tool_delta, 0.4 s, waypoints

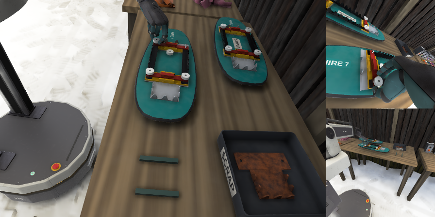R 18 414 758, -2 100 0, 75 1 -66, 31, tips 16 24 122, 23 71 123, 6 71 123, -8 29 74, -18 31 65. Base. Camera 1338, 8 73 68, 99 -10 0

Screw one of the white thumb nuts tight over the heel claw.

R500499500499500400501t500500500i500499500m500500500r500501503l500501504 B500500500
